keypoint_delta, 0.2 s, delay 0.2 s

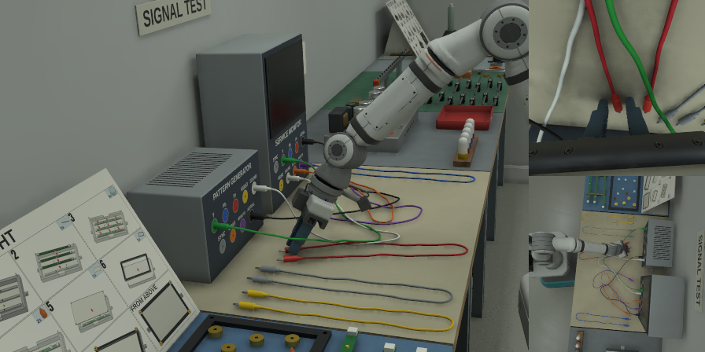R 17 615 1326, -51 86 -3, 6 0 -100, 23. Camera 631, -2 33 94, 100 7 0

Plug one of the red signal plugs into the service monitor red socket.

R500500500501499477498499523
